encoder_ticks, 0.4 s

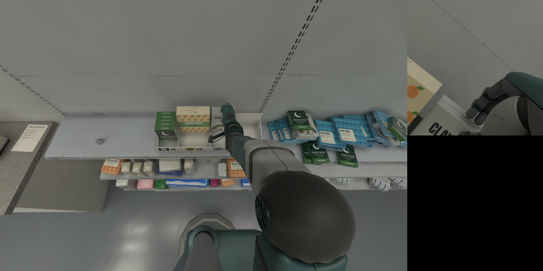R joints -91 39 108 -37 4, 35 670 284, -5 53 -85, 5 85 53, 21, tips 16 31 124, 20 66 125, 4 67 125. Torso joints 938. Base. Head 90 62. Camera -60 237 890, 0 47 -88, 100 0 0
1017,2496,3282,1630,2094,21,16,31,124,20,66,125,4,67,125,938,0,0,2048,3071,2753

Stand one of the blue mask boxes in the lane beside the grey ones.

1019,2487,3287,1631,2092,22,16,28,124,21,66,125,4,66,125,938,0,0,2048,3070,2753
